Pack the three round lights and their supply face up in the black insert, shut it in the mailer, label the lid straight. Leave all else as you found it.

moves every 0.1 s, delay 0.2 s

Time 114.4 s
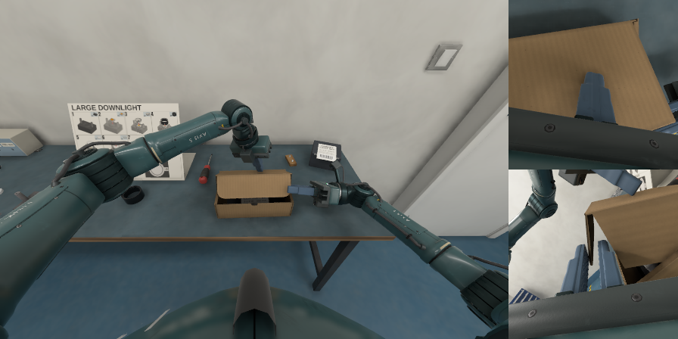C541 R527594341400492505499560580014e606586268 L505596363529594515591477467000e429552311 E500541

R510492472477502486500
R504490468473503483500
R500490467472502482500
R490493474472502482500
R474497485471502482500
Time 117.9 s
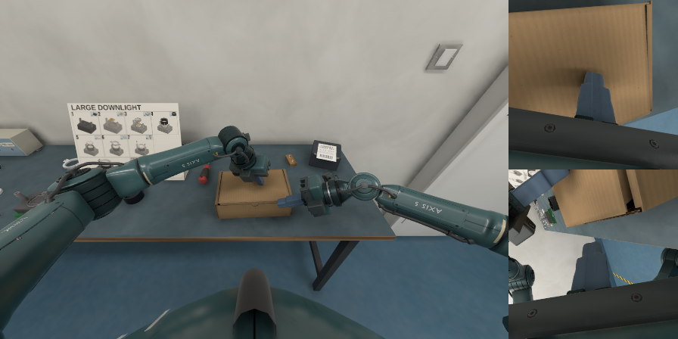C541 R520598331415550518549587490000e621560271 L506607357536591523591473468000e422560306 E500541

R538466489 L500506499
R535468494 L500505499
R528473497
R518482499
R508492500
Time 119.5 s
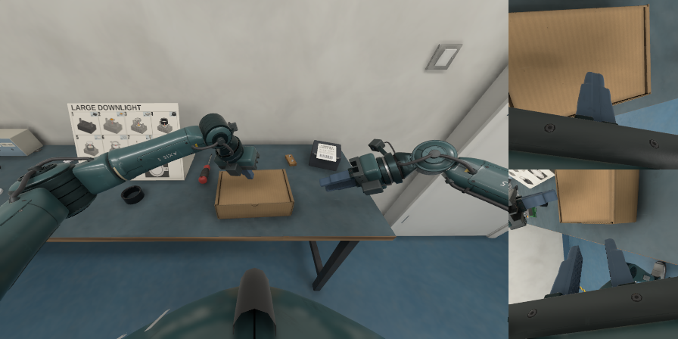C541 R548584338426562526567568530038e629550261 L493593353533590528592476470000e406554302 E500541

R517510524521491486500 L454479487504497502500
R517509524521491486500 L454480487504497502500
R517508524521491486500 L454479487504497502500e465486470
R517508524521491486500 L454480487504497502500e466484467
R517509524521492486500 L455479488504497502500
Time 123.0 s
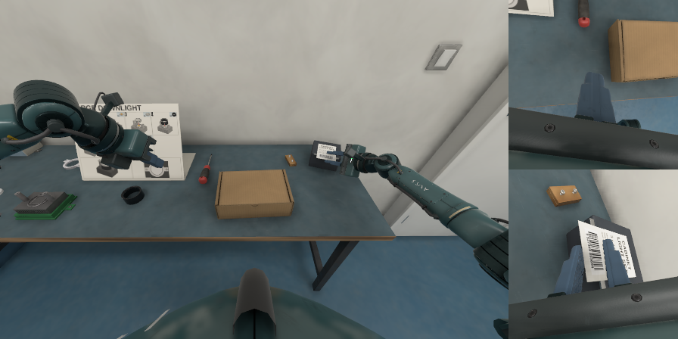C541 R574606397452542577519419556015e609572281 L440569339523586547596487477000e371541267 E500541

hold
hold
R500507501
R501498503
R502486505
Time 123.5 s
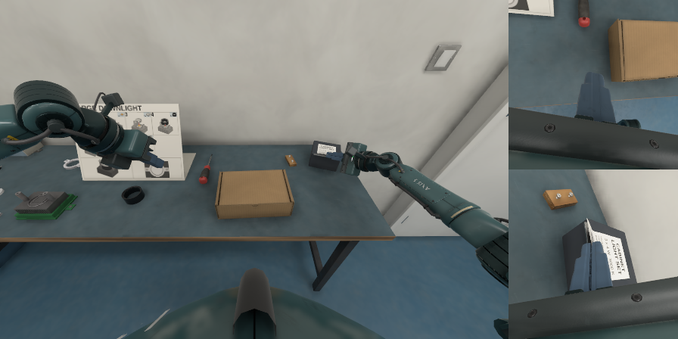C541 R574603397452540578519418554000e609572281 L440569339523586547596487477000e371541267 E500541

R503475508
R503471508
R502471506
R501472504
R499473498
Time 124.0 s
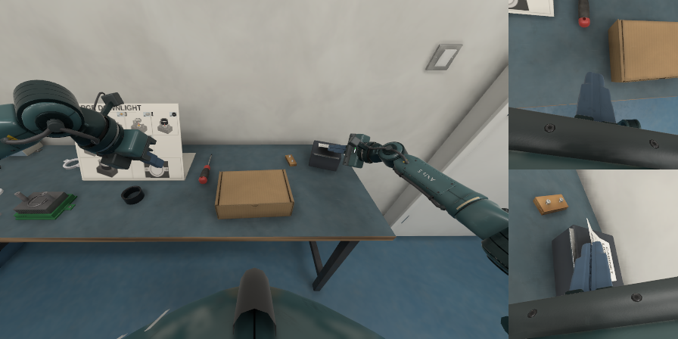C541 R575594400452542577519419556000e611566283 L440569339523586546596487477000e371541267 E500541

R496475491
R486480484500498500500
R474485479500496500500
R463490475500494500500e511490490
R456493472500493500500
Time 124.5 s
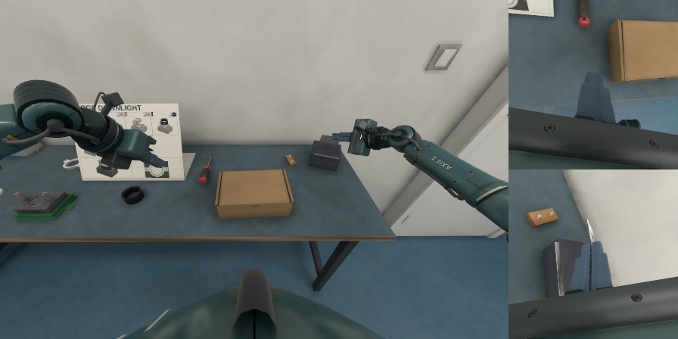C541 R571581396451542576518419556000e616560280 L440569339523586546596487477000e371541267 E500541

R453496470500493500500
R452497471500493500500
R452497471500493500500
R452498472500493501500
R452500472500493501500
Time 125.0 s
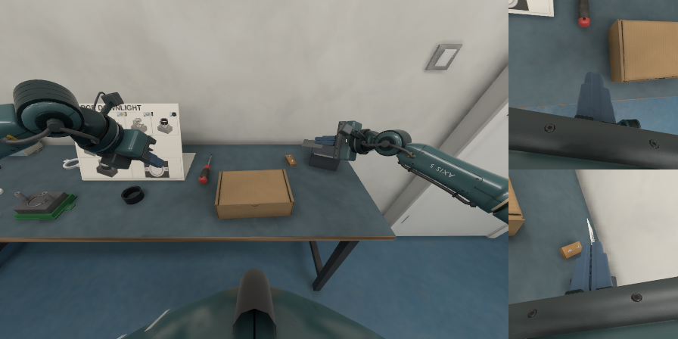C541 R549578381442542570511419558000e618557278 L440569339523586546596487477000e371541267 E500541

R452502472500493500500
R453503472500493500500
R453505472500492500500
R453508473500492500500
R453510474500493500500
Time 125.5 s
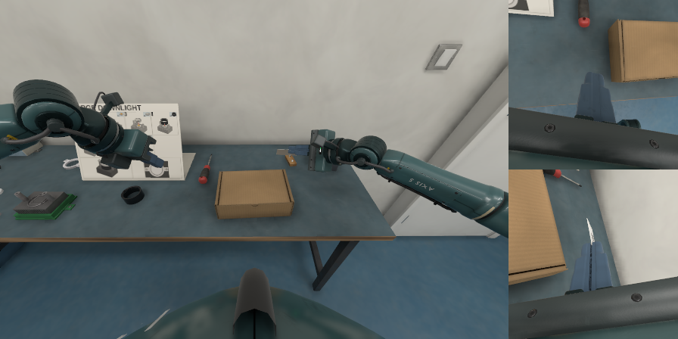C541 R524579367434541563505419558000e614562281 L440569339523586546596487477000e371541267 E500541

R453512473500494500500
R456511475500494500500
R472507484500496500500
R490503494
hold
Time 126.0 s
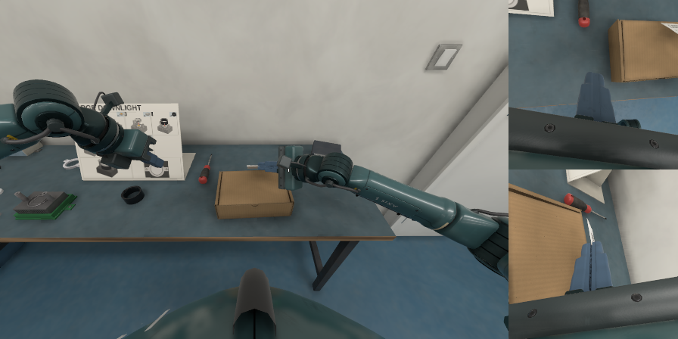C541 R500584353427541554498419558000e604571286 L440569339523586546596487477000e371541267 E500541

hold
hold
hold
R501516498
R501532496e501510492
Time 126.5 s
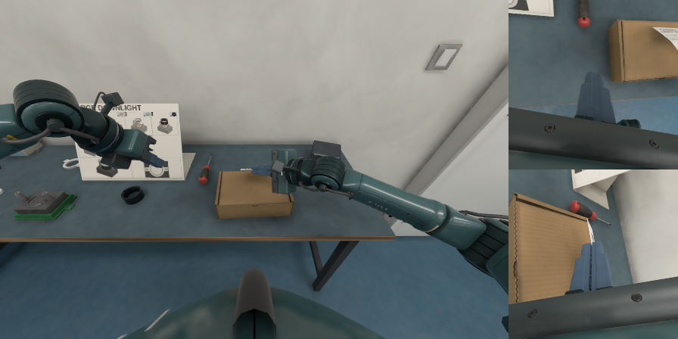C541 R499584353427541554497419558000e604571286 L440569339523586546596487477000e371541267 E500541

R501538494e501512490
R501532493e500513489
R501527493e499513489
R501522495500500500514e499510492
R500510499e499504498
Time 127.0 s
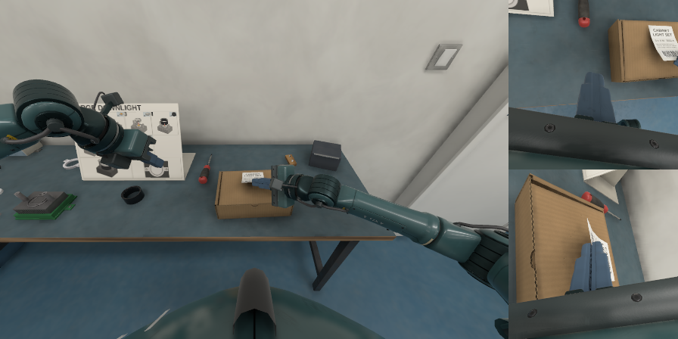C541 R500599350427541554497419558000e604577281 L440569339523586546596487477000e371541267 E500541

R500501502e499500502
Re499498502
R500498500 L503502501
R500493491 L518513506498503497500
R501488484499501501522 L535525512496505493500
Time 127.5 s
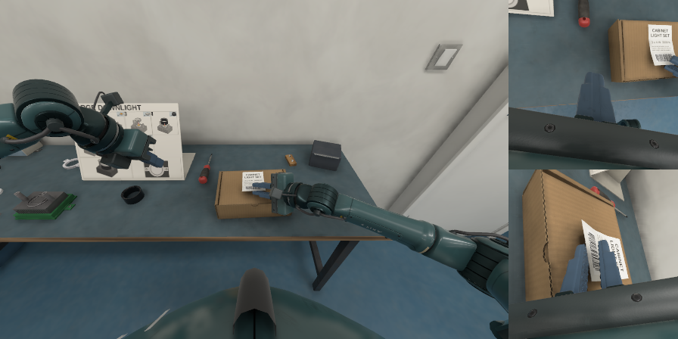C541 R500602350427541554497419558014e604578281 L440569339523586547596487477000e371541267 E500541

R502487486496505502500 L544532516495506491500
R502490493492509504500 L545532516495506491500
R502493500489514506500 L544532516495506491500
R502495505488517507500 L544532516495505491500
R503496507487518507500 L544532515495505491500e525518524
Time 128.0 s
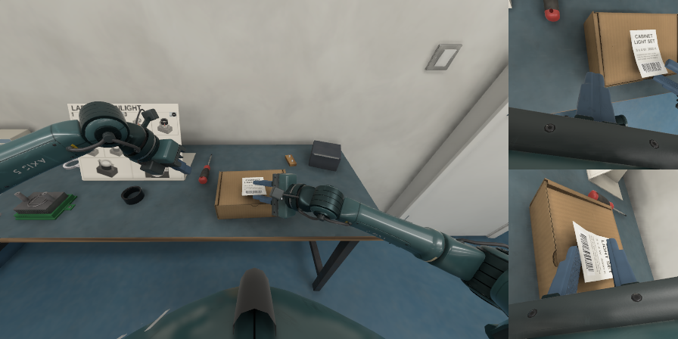C541 R501597345430543557506424564036e603583277 L459583345537585537592473470000e381550281 E500541

R503497508486519507500 L541529514496505492500
R502498508485520508500 L526518509498504495500
R501499508486520508500 L510507503
R501499507486519507500
R500499507486519507500
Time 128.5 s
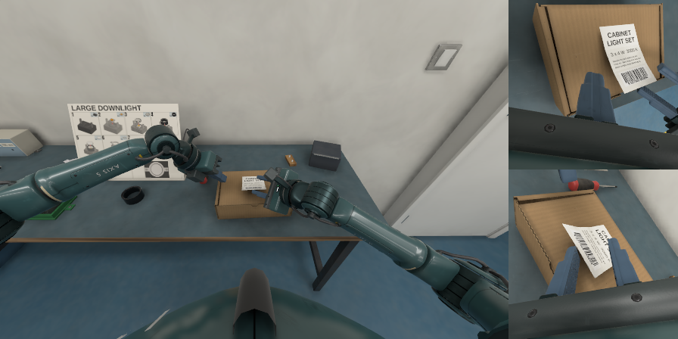C541 R502596349445550567539444573036e592592276 L477596351550582528585460466000e390557289 E500541

R499501507486519508500
R498502506486519508500
R498501506485519507500
R497501506485519507500e475500514
R496502505486520507500e480495516
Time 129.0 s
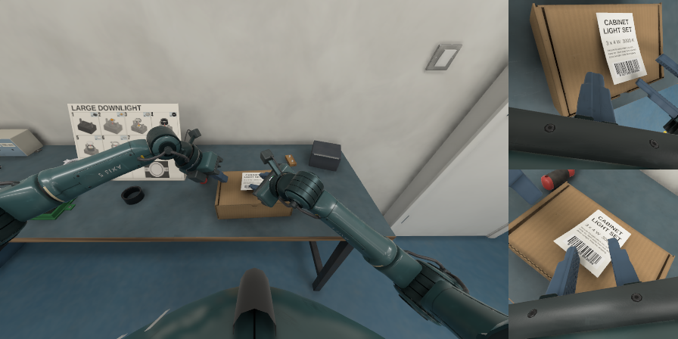C541 R501596352461561569569470566036e578597279 L477596351550582528585460465000e390557290 E500541

R496502504486520508500e481493515
R496501504486519508500e484490517
R496502503487517507500e489487518
R497501502491511504500e494490513
hold
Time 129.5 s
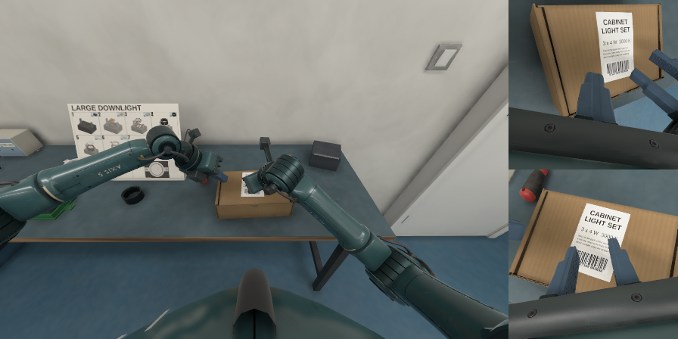C541 R500596355475574563591496542036e569592288 L477596351550582528585460465000e390557290 E500541

hold
hold
R499507520500502500500e505488511 L499512500
R497514538500503500500e507475522 L499523499
R497517543500503500500e506471523 L499527499
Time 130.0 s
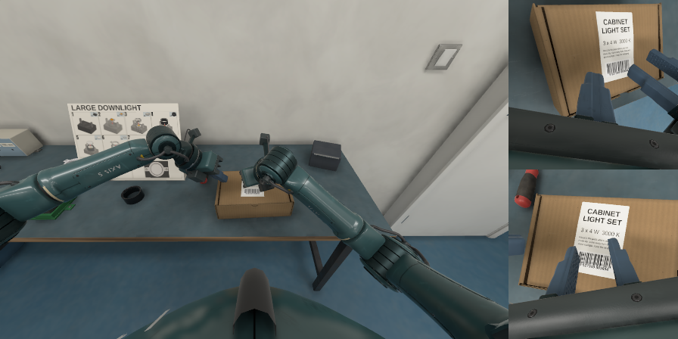C541 R499597355477577560593500536036e569590291 L477596352550582528585460465000e390558289 E500541

R498516535500502500500e503476518 L500523500
R499515522e503484511 L500517499500499500500
R499515510e503494504 L500513499
R500510496 L500506500
R500504485
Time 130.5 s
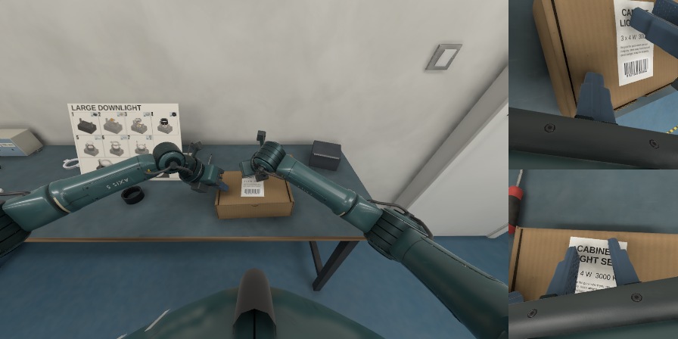C541 R498605372480577561595500532036e570579299 L477608351550582528585460466000e391562288 E500541

R500503480500501500500
R500503478
R500503478
R500503478
R500503478
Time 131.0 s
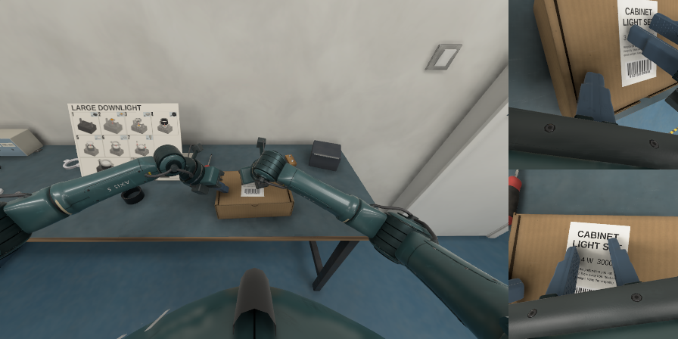C541 R498606365480576562595499531036e574582296 L477608351550582529585460466000e391562288 E500541

R500503478
R500503478
R500503479
R500503486
hold
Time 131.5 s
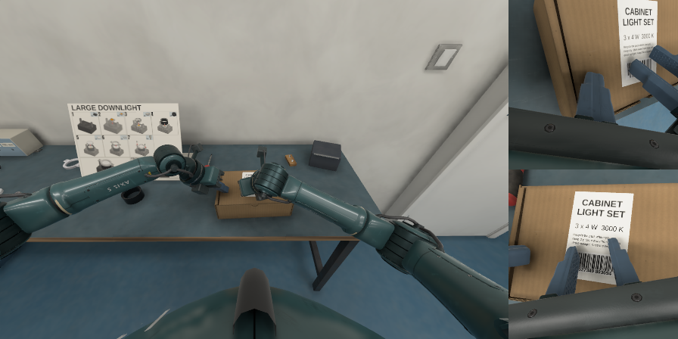C541 R498607354480576562595500531036e576585293 L477608351550582529585460466000e391562288 E500541

R500502498
hold
R500499499499500500524 L500501500499500500540
R501485497 L499486498499500500540
R503469495 L495471496499500501540
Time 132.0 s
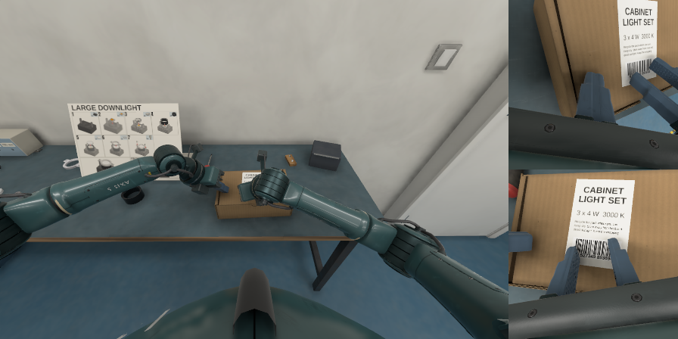C541 R498607352480576562595499531036e576585292 L477608351550582529585460466000e391562288 E500541

R510459488 L490460487500500500540
R517459480e516481508 L485459477500500500539
R521459475e524473510 L482459471
R523460473e528465511 L481460470
R524461471e529459510 L480461469
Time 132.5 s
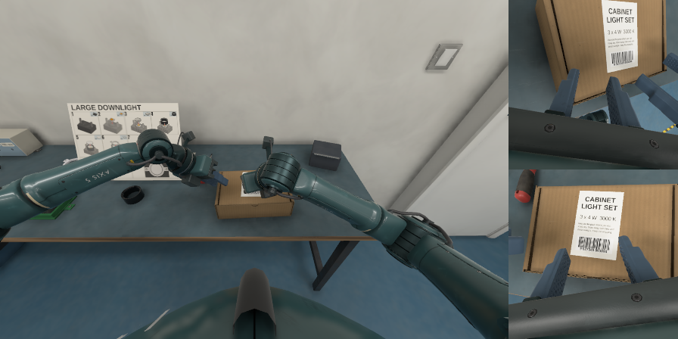C541 R503590345480576562595500531060e582577296 L472592344550582528585460466044e383554283 E500541

R522464473e526462507 L481463470
R514477482e516475504 L488476480
R506491493
L500500500
L500500501
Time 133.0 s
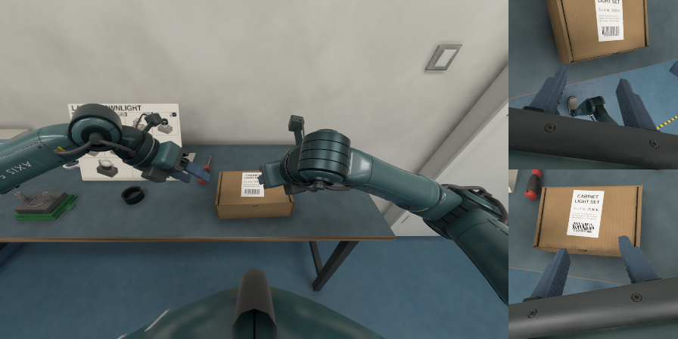C541 R513574333480576562595500531060e592563300 L464575332550582528585460466060e376547275 E500541

hold
hold
hold
hold
hold
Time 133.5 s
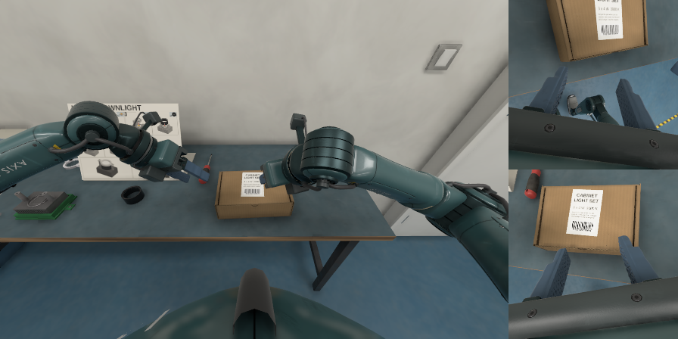C541 R513574333480576561595500531060e592563299 L464575331550582528585460466060e376547275 E500541

hold
hold
hold
hold
hold
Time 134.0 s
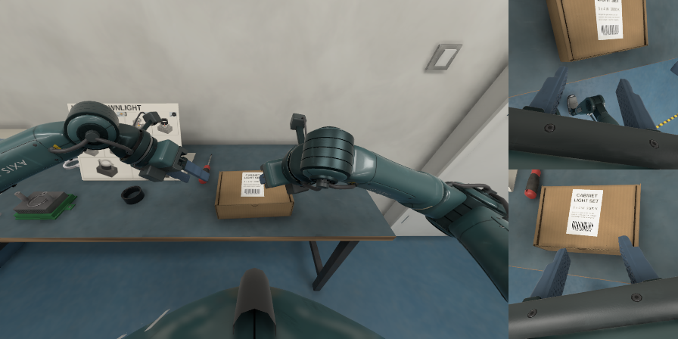C541 R513574333480576561595500531060e592563299 L464575332550582528585460466060e376547275 E500541

done
